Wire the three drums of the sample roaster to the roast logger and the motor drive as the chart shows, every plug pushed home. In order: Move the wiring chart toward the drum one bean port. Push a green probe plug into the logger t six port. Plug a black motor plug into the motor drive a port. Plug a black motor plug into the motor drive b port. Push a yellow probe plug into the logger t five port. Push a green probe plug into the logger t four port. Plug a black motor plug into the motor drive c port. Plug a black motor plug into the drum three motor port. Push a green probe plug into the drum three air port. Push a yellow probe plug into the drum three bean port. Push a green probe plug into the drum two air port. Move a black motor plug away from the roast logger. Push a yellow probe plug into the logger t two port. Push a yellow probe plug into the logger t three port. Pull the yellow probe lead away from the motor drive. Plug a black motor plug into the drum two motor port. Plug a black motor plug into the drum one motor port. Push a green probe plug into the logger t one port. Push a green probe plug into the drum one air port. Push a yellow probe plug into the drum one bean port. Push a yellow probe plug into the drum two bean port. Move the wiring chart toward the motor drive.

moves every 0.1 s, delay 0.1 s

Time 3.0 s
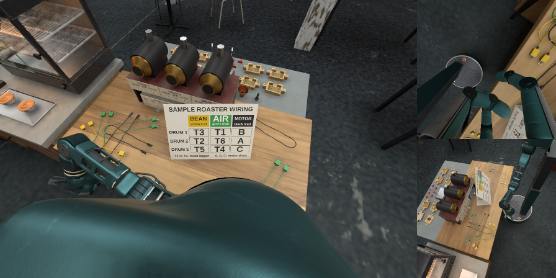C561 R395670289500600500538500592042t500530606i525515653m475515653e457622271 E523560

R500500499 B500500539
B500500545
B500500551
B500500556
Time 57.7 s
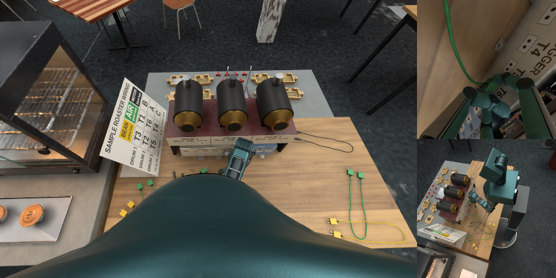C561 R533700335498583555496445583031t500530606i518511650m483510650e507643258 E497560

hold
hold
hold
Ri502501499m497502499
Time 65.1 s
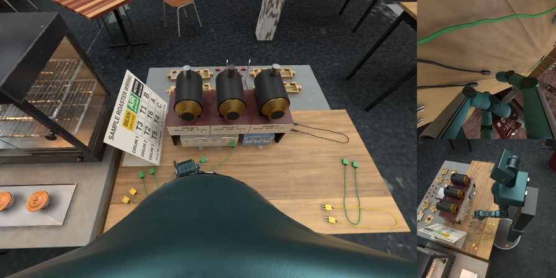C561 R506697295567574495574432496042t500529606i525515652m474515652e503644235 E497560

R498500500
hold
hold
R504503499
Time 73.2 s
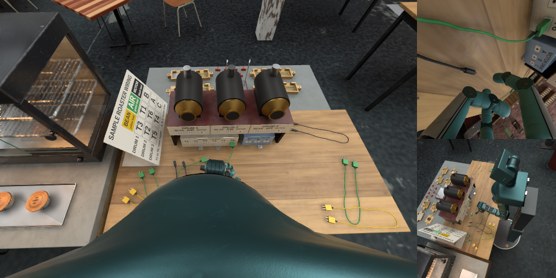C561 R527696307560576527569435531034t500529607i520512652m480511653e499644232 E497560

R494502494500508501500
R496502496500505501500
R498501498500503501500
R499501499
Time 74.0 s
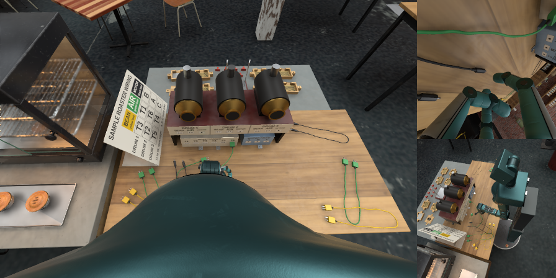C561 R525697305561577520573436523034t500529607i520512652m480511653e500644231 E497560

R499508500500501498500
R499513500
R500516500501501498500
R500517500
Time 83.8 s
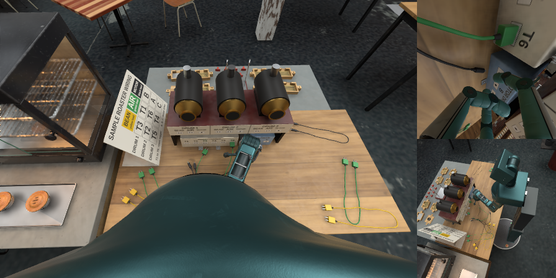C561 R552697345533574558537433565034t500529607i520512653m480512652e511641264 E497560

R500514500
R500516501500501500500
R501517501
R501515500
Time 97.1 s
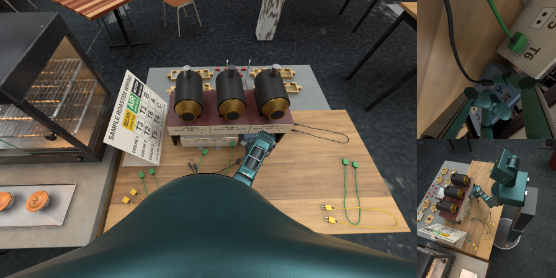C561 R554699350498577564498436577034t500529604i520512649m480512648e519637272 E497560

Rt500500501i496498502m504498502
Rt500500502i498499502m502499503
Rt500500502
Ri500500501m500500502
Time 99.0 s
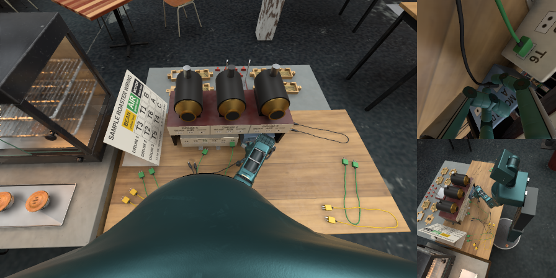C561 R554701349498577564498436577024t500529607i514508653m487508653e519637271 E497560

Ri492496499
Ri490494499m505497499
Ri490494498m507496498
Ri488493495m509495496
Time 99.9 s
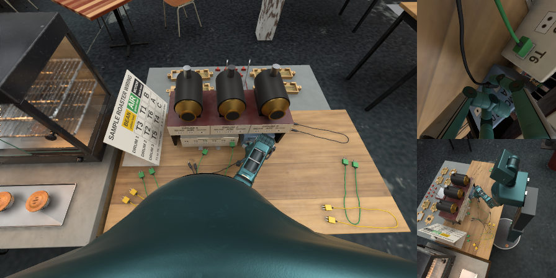C561 R554701349498577564497436577022t500529607i513508654m489507653e519637270 E497560

Ri493496497m510494495
Rt500500499i484491491m514492492
hold
hold
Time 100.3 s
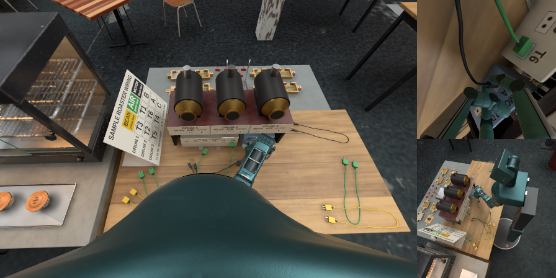C561 R554701349498577564497436577021t500529606i512507654m489506653e519637271 E497560

hold
Rt500500501
hold
hold
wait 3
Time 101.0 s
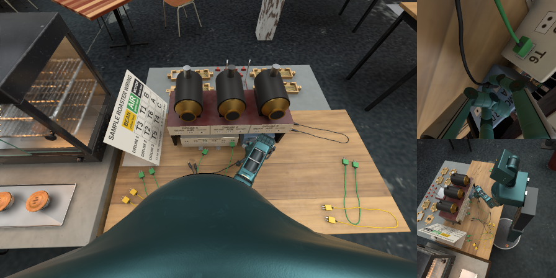C561 R554701349498577564497436577021t500529607i512507654m489506653e519637270 E497560

R500499500
R500497500
hold
R500499501
R501499503
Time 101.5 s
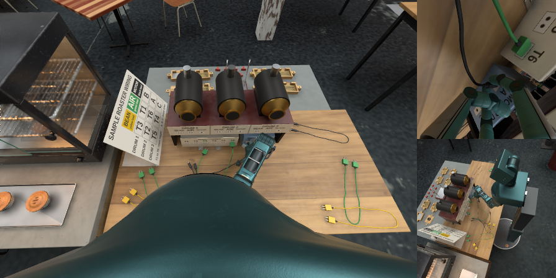C561 R554700349498577563498437577021t500529607i512507654m489506653e519637271 E497560

R501499505
R500499507
R500499509
R501498510
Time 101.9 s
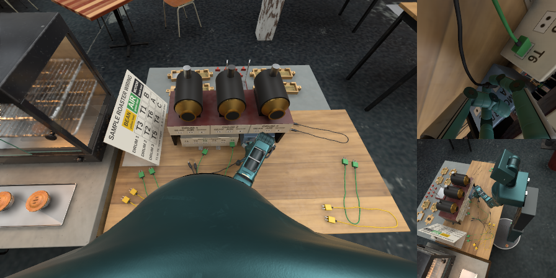C560 R554701350498578563498437578021t500529607i512507653m489506653e519637272 E497560

R501498511t500500498
R501498512
R501497513
R501497514
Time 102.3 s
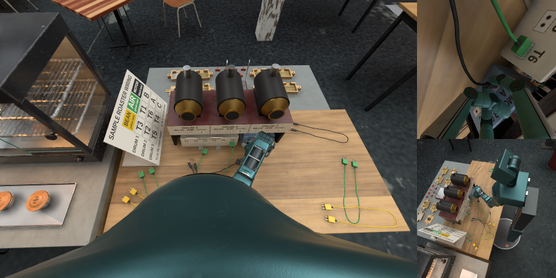C560 R554701351498578563498437578020t500529605i512507653m490506652e520636274 E497560

R501497514t500500501
hold
hold
R500498505
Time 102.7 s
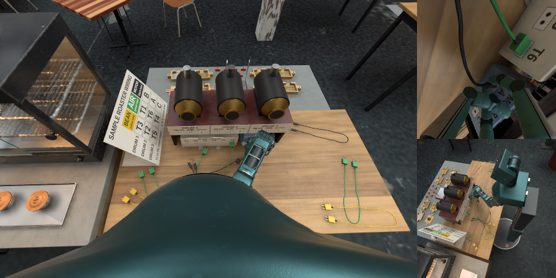C560 R554701352498578563498437578020t500529606i512507653m490506652e520636274 E497560

R500498501
R500499501
hold
hold
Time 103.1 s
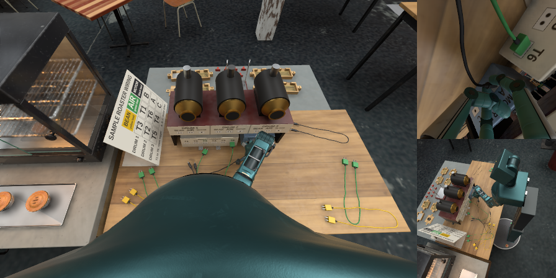C561 R554700350498578563498437577021t500529606i512507653m489506653e519637272 E497560

Rt500500499i503502499m496502499
Ri508504499m492504499
Rt500500501
Ri509505499m492505499
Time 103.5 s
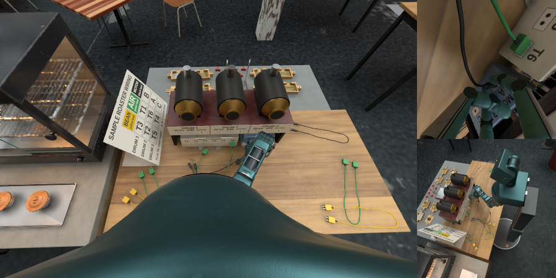C561 R554700351498577564498436577027t500530605i516509652m485509652e519636272 E497560

Ri504502501m494503501
Ri501501500m497501501
Rm500500501
hold
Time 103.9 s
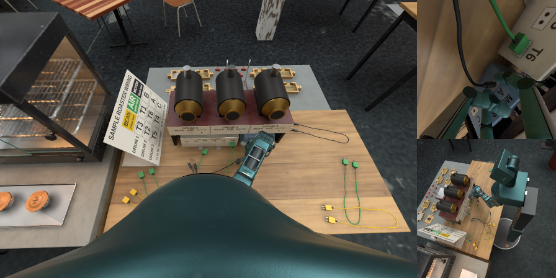C561 R554700351498577564498436577036t500530606i522512653m479512652e519636272 E497560

Ri499499500
hold
hold
hold
R500496497
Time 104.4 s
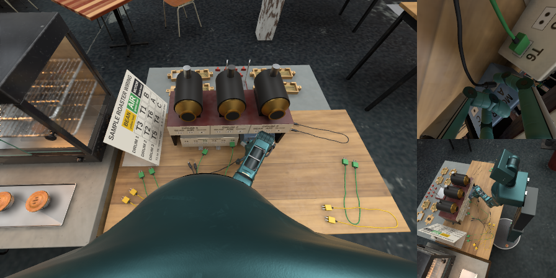C561 R554700351498577564498436577035t500530606i520512652m480512652e519636272 E497560

R500491495
R496488493
R491488491
R482490489501499500500
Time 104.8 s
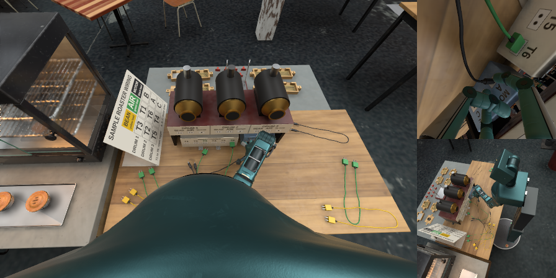C561 R553696348498577564498436577035t500530606i520512652m480512652e517638269 E497560

R475492488501498500500
R466496486501497500500
R460498484501497500500
R457501483501497500500
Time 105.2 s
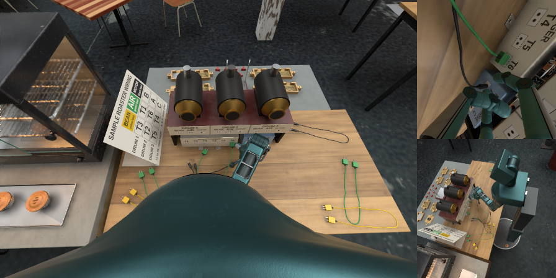C561 R539694342496576564495435576035t500530606i520512652m480512652e509642260 E497560

R454502483501497501500
R450503482501497501500
R447504481501496501500
R444505480501496500500
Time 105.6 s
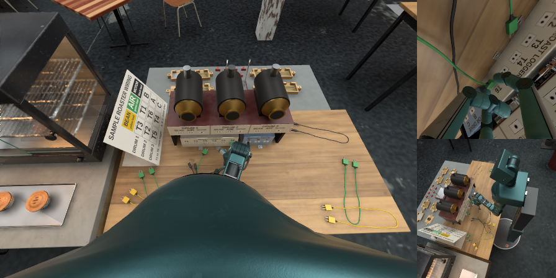C561 R518695334493576565492435575034t500529606i520512652m480512652e502644247 E497560

R443504479501496500500
R447504480501496501500
R453504483
R462503487501497501500
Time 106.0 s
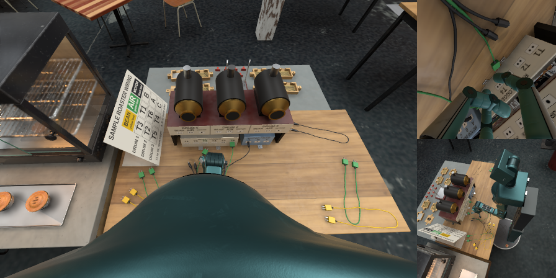C561 R496696326491575566488434574035t500530606i520512652m480512652e500644236 E497560

R470502489
R478502492500498501500
R484501495500498501500
R491501497
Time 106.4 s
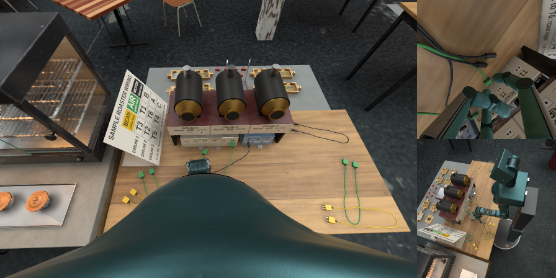C561 R486697323489575566487433573034t500529606i520512652m480512652e502644233 E497560

R495500498
R498500499
hold
hold
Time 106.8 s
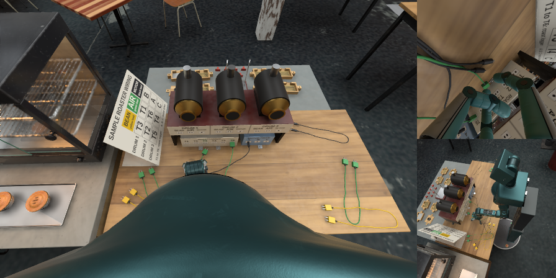C561 R484697322488574566487433573035t500530606i520512652m480512652e502644232 E497560

hold
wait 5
Ri497498500m503498500
hold
hold
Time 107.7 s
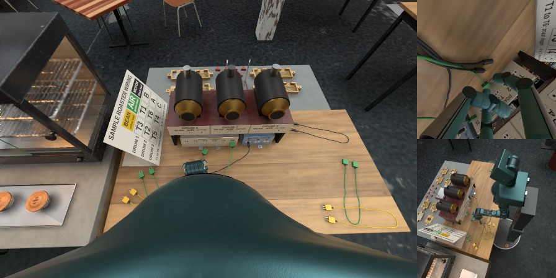C561 R484697322488574566487433573032t500529606i518511653m482511652e502644232 E497560

hold
hold
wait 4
R500503505500499500500
R499506510500498500500
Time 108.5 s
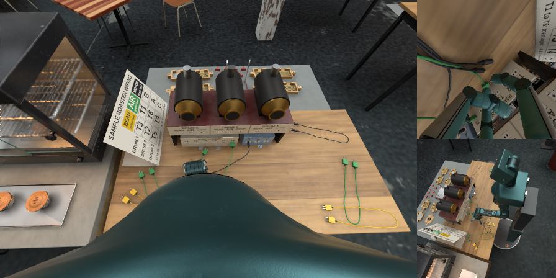C561 R484698323488574566486433573030t500529606i517510652m483510652e502644233 E497560

R499511516500497500500
R500514518500497500500
R500517516500497500500
R499518512500497500500
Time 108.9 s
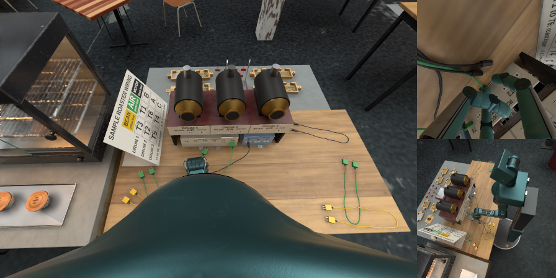C561 R484702328485574565484433573030t500530606i517510652m483510652e501644239 E497560

R499516507
R500512503
R501507501
R501504501
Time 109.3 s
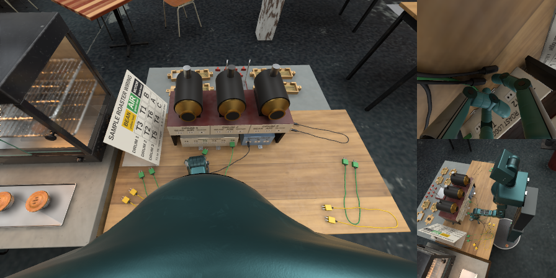C561 R484708331484574565482433572030t500529606i517510652m483510652e500644242 E497560

R500502500
hold
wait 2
R500501496i499500501m501500501
R500501492
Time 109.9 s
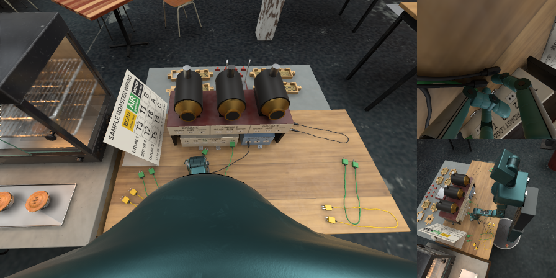C561 R484709331484574565482433572030t500529606i518510653m482510653e500644242 E497560

R499501488
R500502486i498499499m502499499
R501502486i497498498m503498498
R502502486i497498497
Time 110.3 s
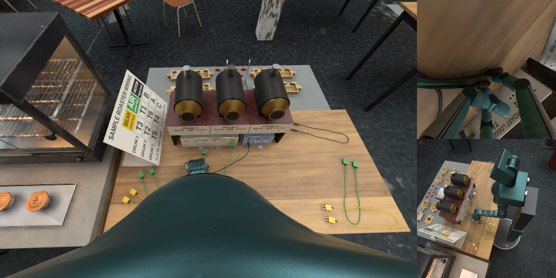C561 R484709327484574565482433572030t500530606i517510653m483510653e501644237 E497560

R502501488m503498498
R502501491m502499498
R502501494i503502502m499501501
R501500497i503502502m497502502
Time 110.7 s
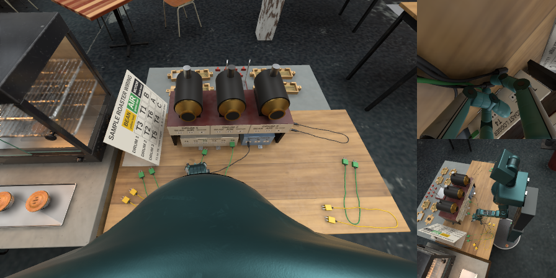C561 R485709323484574565482433572027t500530606i515509651m484509651e501644233 E497560

R500500498i504503503m496503503
Ri504503503m496502503
Ri502501502
Rm498501500
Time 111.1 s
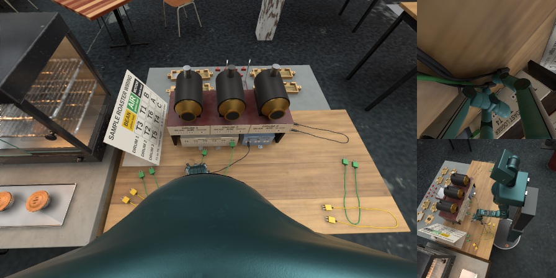C561 R485709322484574565482433572032t500530606i519511654m481511654e502644233 E497560

Ri498499498m501500498
Ri496498496m503499497
Rm502499498
Ri495497496m501499500
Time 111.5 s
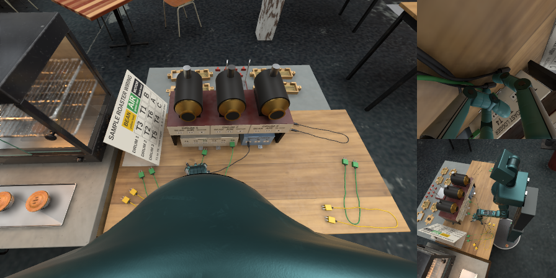C561 R485709322484574565482433572029t500530606i516509651m483510652e502644233 E497560

Ri498499499
Ri501500501m501500501
Ri503501502m501500501
Ri502501502m501500501
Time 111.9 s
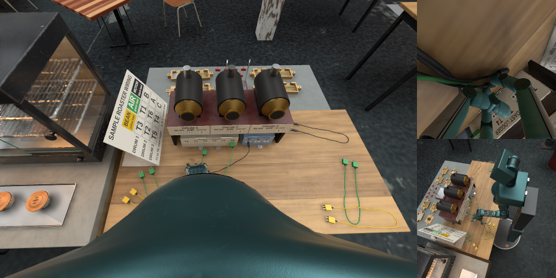C561 R485709322484574565482433572028t500529606i516509651m483510653e502644233 E497560

hold
hold
hold
R501501501m500500499
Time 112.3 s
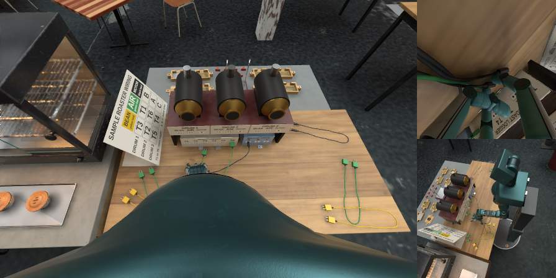C561 R485709322484574565482433572029t500530606i517510652m483510653e502644233 E497560

R502501502m499500498
R502501502500501500500
R502500501m497501499
Ri501500501m499501501
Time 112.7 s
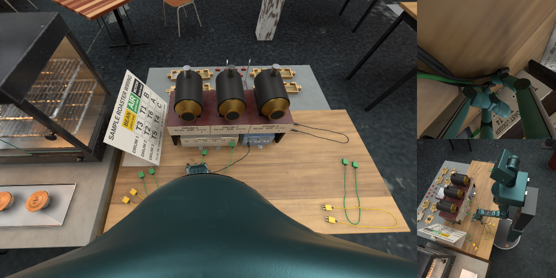C561 R485709322484574565482433572029t500529606i517510652m483510651e502644233 E497560

Rm500500501
hold
hold
hold
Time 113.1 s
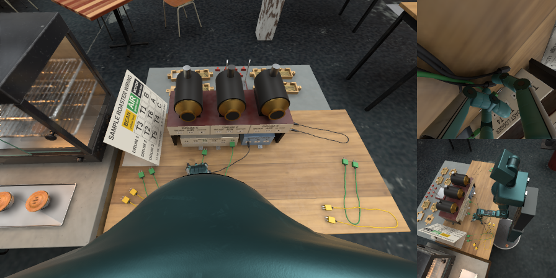C561 R486709322484574565483433572030t500530606i517510653m483510652e501644233 E497560

hold
Ri500500499
hold
hold
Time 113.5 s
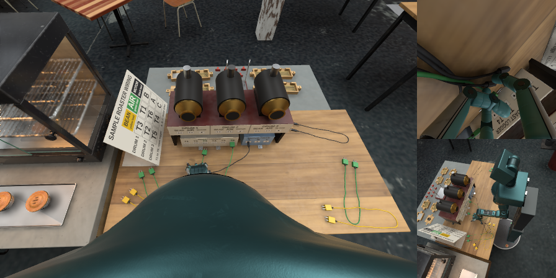C561 R486709322484574565483433572030t500530606i517510652m483510652e501644233 E497560

hold
Ri487492495m512493496
Ri484491491m516491491
Ri484491490m516491490
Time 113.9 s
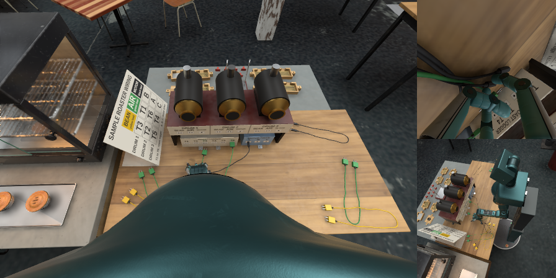C561 R486709323484574565483433572022t500530606i511506650m487507651e501644233 E497560

R500501500i485491490m516491490
Ri485491489m516491490
hold
hold
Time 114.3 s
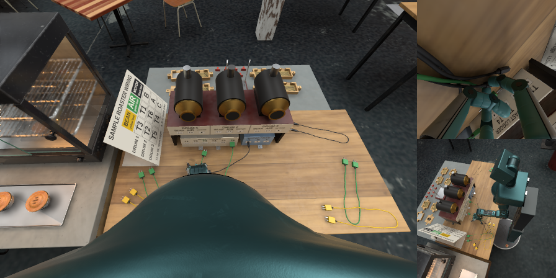C561 R486709323484574565483433572020t500529606i510506649m488507650e501644233 E497560

Rt500500498
hold
hold
R502493500
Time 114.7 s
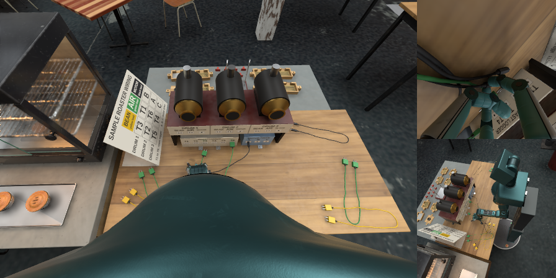C561 R486709323484574565483433572021t500529605i510506649m488507650e501644233 E497560

R506486501501501500500
R515478503502501501500
R524474504503502501500
R533477506503503501500
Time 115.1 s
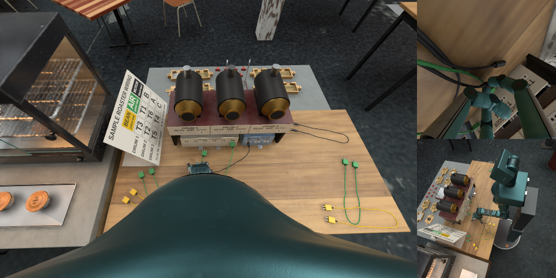C561 R491701323484573567484431571020t500529604i510506649m488507650e501644231 E497560

R539483507503504500500
R543491507504504500500
R543496506504504500500
R539499505504503500500
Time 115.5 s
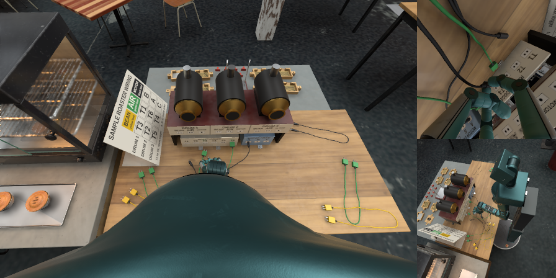C561 R506696326487569571488428568020t500529605i510506649m488507650e498644233 E497560

R534500505503503500500
R526500504502503500500
R519500503
R512500502501501499500
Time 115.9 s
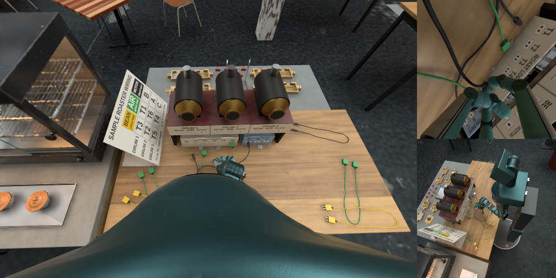C561 R520696328489566574491425566020t500529604i510506649m488507650e498644237 E497560

R507500501501501499500
R503500500
hold
hold
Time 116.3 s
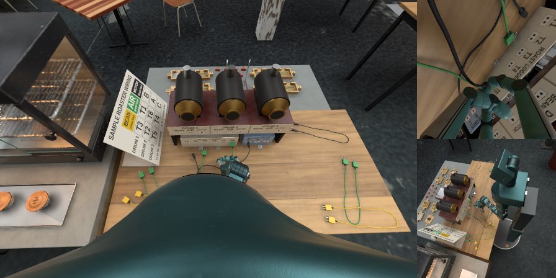C561 R522696328490566575491425565020t500529605i510506649m488507650e498644237 E497560

hold
hold
B505500500
B510500500
B511500500
